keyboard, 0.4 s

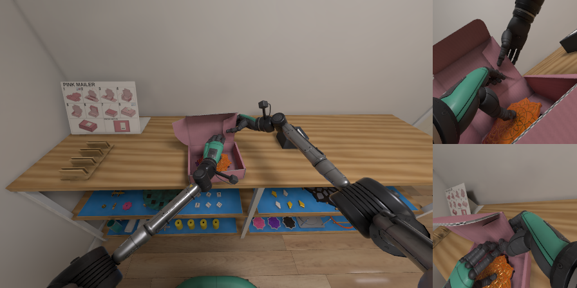R 53 391 538, -84 53 -12, -15 -2 99, 5, tips 16 36 122, 20 56 124, 5 56 124, -12 62 121, -27 57 109. L 20 469 483, 17 68 71, -18 73 -66, 84, tips 13 1 123, 21 -99 126, 4 -98 126, -12 -98 122, -28 -99 105. Base. Head 0 37. Camera 548, 0 67 75, 100 0 0

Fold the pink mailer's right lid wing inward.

R> d2 f1 s2 q1 x5 thumb -1 -7 3 index 0 5 1 middle 0 4 2 little 0 1 0 L> z12
